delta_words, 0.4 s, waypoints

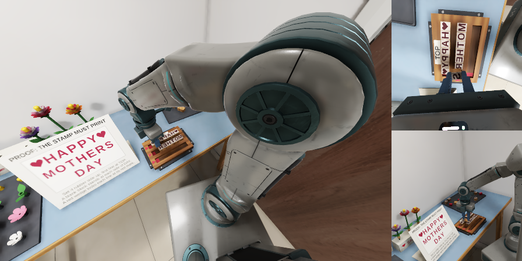R -166 453 296, 0 100 0, 68 0 -73, 23. Camera 531, 0 79 62, 100 0 0

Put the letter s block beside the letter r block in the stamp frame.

R left 8 down 20 near 13 cw 9 close 23
